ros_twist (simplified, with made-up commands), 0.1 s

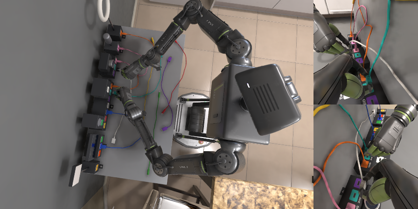R 577 -170 77, 77 -21 -61, 26 97 0, 7, tips 15 31 124, 16 62 125, 6 44 65, -10 43 58, -22 41 52. L 600 -39 46, 80 -6 -60, 7 100 -1, 7, tips 15 -32 124, 16 -63 126, 6 -44 67, -10 -41 60, -22 -40 54. Base. Camera 340 145 1131, 2 -14 -99, -99 -15 1

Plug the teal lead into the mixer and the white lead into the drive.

right_twist: {linear: {x: -0.001, y: 0.004, z: 0.002}, angular: {x: -0.01, y: 0.04, z: 0.37}}
right_gripper: {position: 0.000}
right_thumb: {thumb_x: 0.000, thumb_y: 0.000, thumb_z: 0.000}
right_index: {index_x: 0.000, index_y: 0.000, index_z: 0.000}
right_middle: {middle_x: 0.000, middle_y: 0.000, middle_z: 0.000}
right_ring: {ring_x: 0.000, ring_y: 0.000, ring_z: 0.000}
right_little: {little_x: 0.000, little_y: 0.000, little_z: 0.000}
left_twist: {linear: {x: 0.001, y: -0.002, z: -0.004}, angular: {x: 0.00, y: 0.00, z: 0.00}}
left_gripper: {position: 0.000}
left_thumb: {thumb_x: 0.000, thumb_y: 0.000, thumb_z: 0.000}
left_index: {index_x: 0.000, index_y: 0.000, index_z: 0.000}
left_middle: {middle_x: 0.000, middle_y: 0.000, middle_z: 0.000}
left_ring: {ring_x: 0.000, ring_y: 0.000, ring_z: 0.000}
left_little: {little_x: 0.000, little_y: 0.000, little_z: 0.000}
cmd_vel: {linear: {x: 0.000, y: 0.000}, angular: {z: 0.00}}
